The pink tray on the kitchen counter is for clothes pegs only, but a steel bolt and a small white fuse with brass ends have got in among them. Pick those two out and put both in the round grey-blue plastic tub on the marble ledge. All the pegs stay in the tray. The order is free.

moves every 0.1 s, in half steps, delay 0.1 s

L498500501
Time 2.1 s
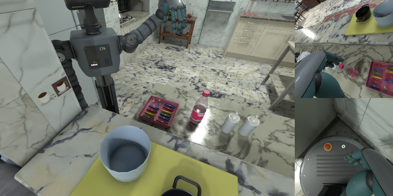C542 R420752425543566562500568427096t515488623i521606624m504606625r487607622l472604602e384641426 L527546424500600500464500593096t515512623i521394624m504394625r487393622l472396602e522545491

hold
R498500501 Li501500500r500511501l500502501
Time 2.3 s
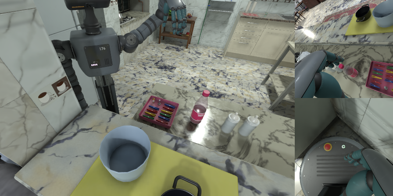C542 R420752425543566562500568427096t515488623i521606624m504606625r487607622l472604602e384641426 L527546424500600500464500593096t515512623i521394624m504394625r487393622l472396602e523546491

L496498500i502500500m501500500r500542494l502524507
Lm502500500r502564467l506554496
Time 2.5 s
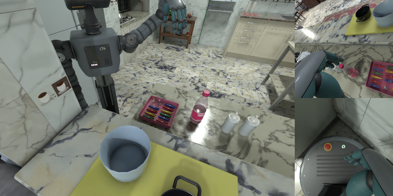C542 R420752425543566562500568427096t515488623i521606624m504606625r487607622l472604602e383641427 L527546424500600500464500593096t515512623i522395624m504394625r487408622l472401605e522545491

Li502500500r503553448l507562468
Lr502526452l504540454
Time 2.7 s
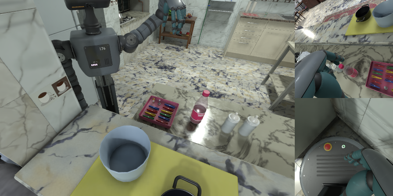C542 R420752425543566562500568427096t515488623i521606624m504606625r487607622l472604602e383641427 L526545424500600500464500593096t515512623i523395624m506394625r489456593l477448599e522545491

Ll502514464
Lr500500492
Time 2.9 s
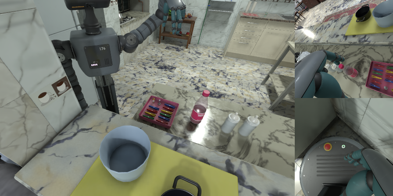C542 R420752425543566562500568427096t515488623i521606624m504606625r487607622l472604602e383641427 L526545424500600500464500593096t515512623i524395624m506394625r490460569l478461566e522545491

Li500502501r500499497l501500493
L497512499500502500500t500494501i500509501m500506500
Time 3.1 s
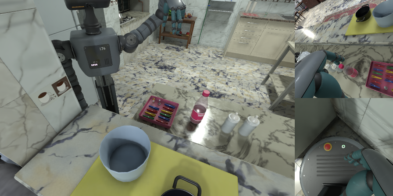C542 R420752425543566562500568427096t515488623i521606624m504606625r487607622l472604602e383641427 L526545424500600500464500593096t515512623i524395624m506394625r490460567l479462563e522545491

L497530497500506500500t500489501i500514501m500512500
L497548493500508500500t500489501i500512500m500512500e520542502
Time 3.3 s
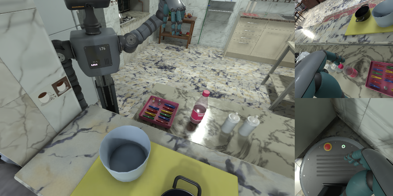C542 R419752425543566562500568427096t515488623i521606624m504606625r487607622l472604602e383641427 L526549423500600500466500594090t515507624i524404626m506399625r490459566l479461560e524549490

L496562491500512500500t500488500i500510499m500512500e521552504
L494572490500514500500t500487500i500511500m500512500e518560508
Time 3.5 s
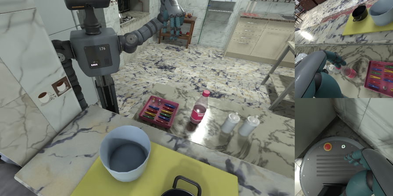C542 R420752426543566562500568427096t515488623i521606624m504606625r487607622l472604602e384641426 L526556422499600500470500595076t515500624i524410625m506407625r490459566l479461559e527554491

L494578490499514498500t500487500i500512500m500512500e506558515
L493584488499516498500t500487500i500513500m500512500e483542533
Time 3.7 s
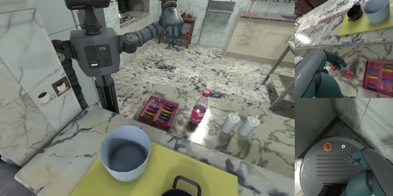C542 R420752425543566562500568427096t515488623i521606624m504606625r487607622l472604602e383641427 L526564421500600500475500597060t515492624i524418625m506415625r490459566l479461559e528561492

L493592488500518500500t500488500i500512500m500512500e466526544
L494598490500518500500t500490500i500505500m501512500
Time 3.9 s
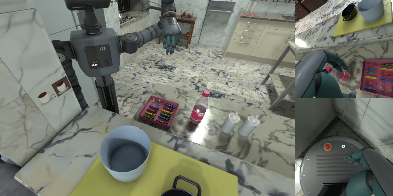C542 R419752426543566562500568427096t515488623i521606624m504606625r487607622l472604602e383641427 L525574419500600500482500598046t515484624i524425625m506422625r490459566l479461559e524564497

L495600489500518500500t500492500i500504500m501505500
L497600488500518500500t500498500i500502500m500504500
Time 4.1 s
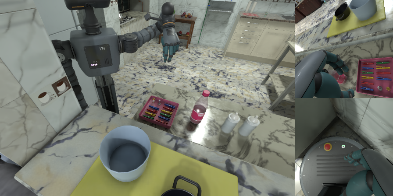C542 R419752425543566562500568427096t515488623i521606624m504606625r487607622l472604602e383641427 L525585418500600500489500599036t515479624i524427625m507428625r490459566l479461559e521567501

L495600487500518500500t500501500i500501500m500501500
L493600488500518500500t500496499i500503499m500505499
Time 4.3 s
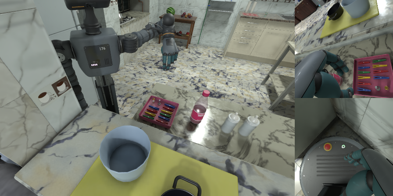C542 R420752425543566562500568427096t515488623i521606624m504606625r487607622l472604602e383641427 L525597417500600500496500600035t515479624i524429625m506429625r490459566l479461559e519568503

L495598489500516500500t500499500i500501500m500501500
L496598491500514500500t500496500i500502500m500502500
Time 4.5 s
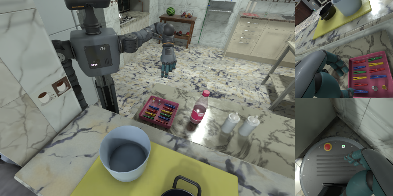C542 R420752425543566562500568427096t515488623i521606624m504606625r487607622l472604602e383641427 L525608415500600500503500600031t515477624i524430625m507431625r490459566l479461559e518568504

L496598491499512498500t500500501i500499500m500498500
L495594493499510498500i500499500m500499500
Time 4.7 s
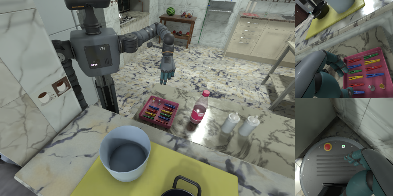C542 R420752425543566562500568427096t515488623i521606624m504606625r487607622l472604602e383641427 L524619414500600500507500600030t515476624i524431625m506431625r490459566l479461559e519568503

L497586497500508500500t500501500e515506489
L497574499500506500500
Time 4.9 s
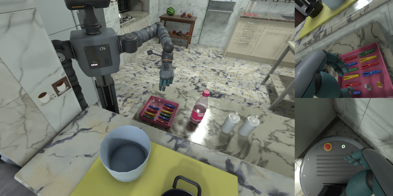C542 R419752426543566562500568427096t515488623i521606624m504606625r487607622l472604602e383641427 L524629414500600500511500599032t515476625i524430625m506430625r490459566l479461559e520568502

L497562499499504498500
L497550499499504498500
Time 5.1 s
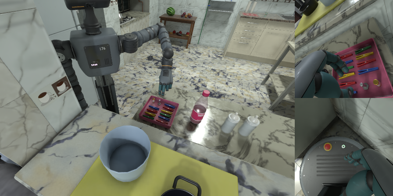C542 R420752425543566562500568427096t515488623i521606624m504606625r487607622l472604602e384641426 L524636414500600500513500599032t515477624i524430625m506430625r490459566l479461559e522569500

L497540499
L498528501
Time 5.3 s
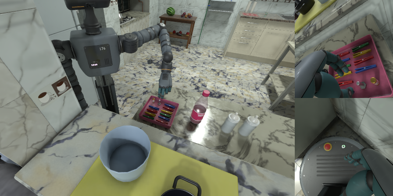C542 R420752425543566562500568427096t515488623i521606624m504606625r487607622l472604602e384641426 L524640414500600500514500599032t515477624i524429625m506430625r490459566l479461559e524569498

hold
hold
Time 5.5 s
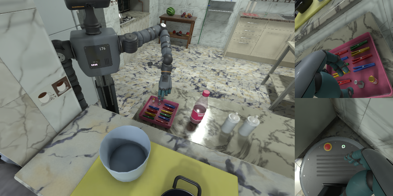C542 R420752425543566562500568427096t515488623i521606624m504606625r487607622l472604602e384641426 L524642414500600500514500599032t515477624i524430625m506430625r490459566l479461559e524569498

hold
hold
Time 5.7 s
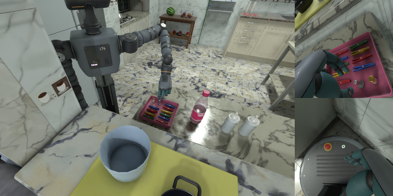C542 R420752425543566562500568427096t515488623i521606624m504606625r487607622l472604602e384641426 L524642414500600500514500599032t515477624i524430625m506430625r490459566l479461559e524569498

hold
hold
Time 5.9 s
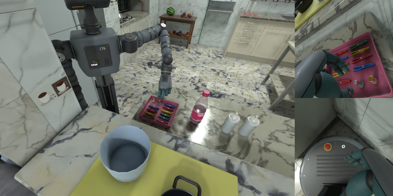C542 R420752425543566562500568427096t515488623i521606624m504606625r487607622l472604602e384641426 L524642414500600500514500599032t515477624i524430625m506430625r490459566l479461559e524569498

L496498500
hold
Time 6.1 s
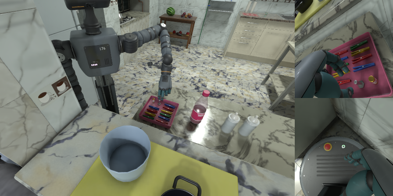C542 R420752425543566562500568427096t515488623i521606624m504606625r487607622l472604602e384641426 L524642414500600500514500599032t515477624i524430625m506430625r490459566l479461559e524569498

hold
L494514502
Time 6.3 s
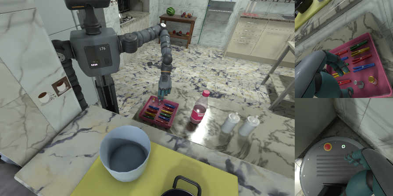C542 R420752425543566562500568427096t515488623i521606624m504606625r487607622l472604602e384641426 L524642414500600500514500599032t515477624i524430625m506430625r490459566l479461559e524569498

L491530504503500501500
L493538503
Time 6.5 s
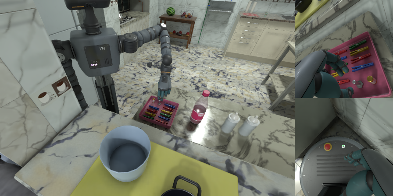C542 R420752425543566562500568427096t515488623i521606624m504606625r487607622l472604602e384641426 L523645414500600500514500599032t515477624i524429625m506430625r490459566l479461559e525569497

L494538502
L496532502
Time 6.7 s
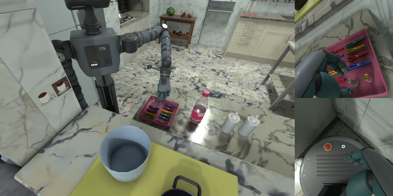C542 R420752425543566562500568427096t515488623i521606624m504606625r487607622l472604602e384641426 L523649414500600501514499599032t515477624i524429625m506430625r490459566l479461559e527569495

L496524502
L496512500
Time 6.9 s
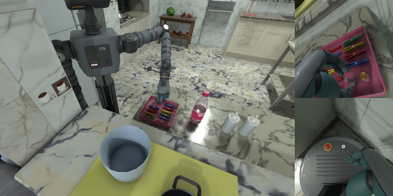C542 R420752425543566562500568427096t515488623i521606624m504606625r487607622l472604602e384641426 L523652415500600501514499599032t515477624i524429625m506430625r490459566l479461559e528570494

hold
hold
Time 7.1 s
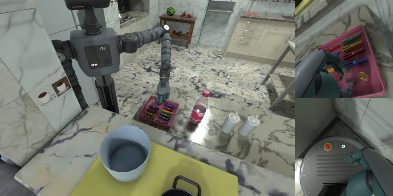C542 R420752425543566562500568427096t515488623i521606624m504606625r487607622l472604602e384641426 L522653414500600501514499599032t515477624i524429625m506430625r490459566l479461559e528570494

L498500501
Lt500497500i500502500m500503500
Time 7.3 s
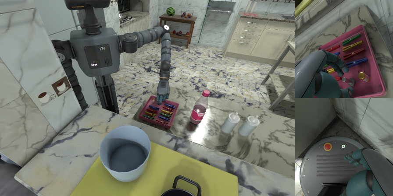C542 R420752425543566562500568427096t515488623i521606624m504606625r487607622l472604602e384641426 L522653414500600501514499599032t515477624i524429625m506430625r490459566l479461559e528570494

Lt500495500i500504500m500505500
Lt500495500
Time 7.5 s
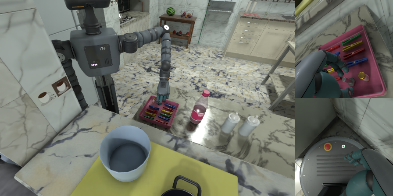C542 R420752425543566562500568427096t515488623i521606624m504606625r487607622l472604602e384641426 L523653415500600501514499599028t515475624i524431625m506432625r490459566l479461559e528570494

Lt500495500i500504500m500505500
Lt500496500i500504500m500505500
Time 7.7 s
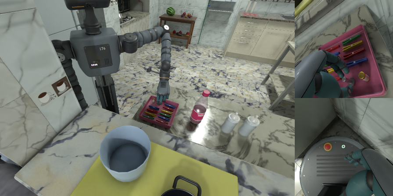C542 R420752425543566562500568427096t515488623i521606624m504606625r487607622l472604602e384641426 L523653415500600501514499599022t515472624i524433625m506435625r490459566l479461559e528570494

Lt500496500i500504500m500505500
Lt500496500i500504500m500505500
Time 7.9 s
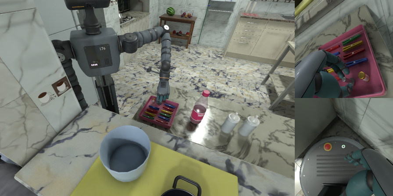C542 R420752425543566562500568427096t515488623i521606624m504606625r487607622l472604602e384641426 L523653415500600501514499599017t515469624i524436625m506438625r490459566l479461559e528570494

Lt500496500i500504500m500505500
Lt500496500i500504500m500505500
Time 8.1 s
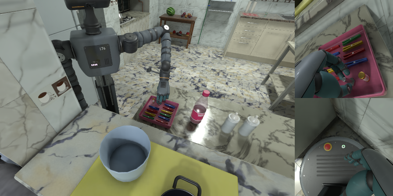C542 R420752425543566562500568427096t515488623i521606624m504606625r487607622l472604602e384641426 L523653415500600501514499599012t515467624i524438625m506441625r490459566l479461559e528570494

Lt500496500i500504500m500505500
Lt500496500i500505500m500505500
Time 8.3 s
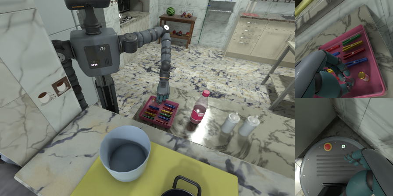C542 R420752425543566562500568427096t515488623i521606624m504606625r487607622l472604602e384641426 L523653415500600501514499599007t515465624i524441625m506444625r490459566l479461559e528570494

Lt500495500i500505500m500505500
Lt499500500i500505500m500500499
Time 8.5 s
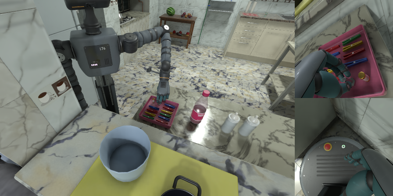C542 R420752425543566562500568427096t515488623i521606624m504606625r487607622l472604602e384641426 L523653415500600501514499599004t516464625i524444625m507446626r490459566l479461559e528570494

Lm500499499
Lt500494498i499502499m500503499
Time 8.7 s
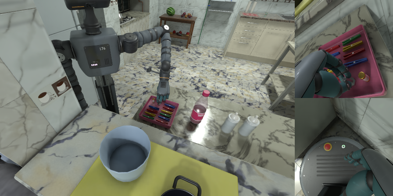C542 R420752425543566562500568427096t515488623i521606624m504606625r487607622l472604602e384641426 L523653415500600501514499599004t515464625i524445626m507446625r490459566l479461559e528570494

Lt501490497m499505499r500500497l501499498
L498496501t501491498l501500497
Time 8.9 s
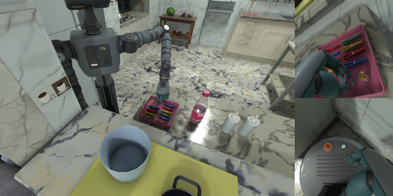C542 R420752425543566562500568427096t515488623i521606624m504606625r487607622l472604602e384641426 L523653415500600501514499599002t515463624i524445625m506447625r490459565l479461559e528570494

L497478499t501493498i499503499r500500497e490500513
L497456497i499505498m500502499r500500497l500500497e482498520
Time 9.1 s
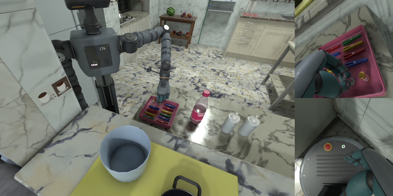C542 R420752425543566562500568427096t515488623i521606624m504606625r487607622l472604602e384641426 L522651415500600501514499599000t515461624i524443626m506449625r490460563l479461557e527570495

L494438492t500496499r500500497
L491428482
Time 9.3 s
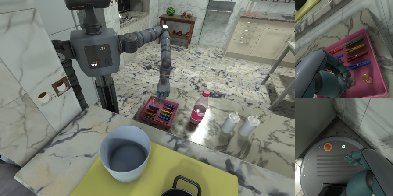C542 R420752425543566562500568427096t515488623i521606624m504606625r487607622l472604602e383641427 L522644414500600501513499599000t515461624i524444625m506449625r490460561l479461555e525569497

L484422467500496500500r500499498l500499498
L479418455500494500500
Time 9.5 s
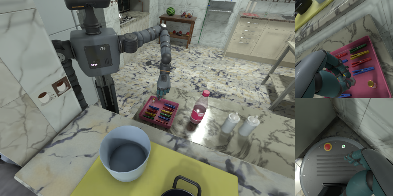C542 R420752425543566562500568427096t515488623i521606624m504606625r487607622l472604602e383641427 L521636410500600501512500599000t515461624i524444625m506449625r490459560l479461555e525569497

L474422442500494500500
L473428433500494500500t501494498r500499499l500499499
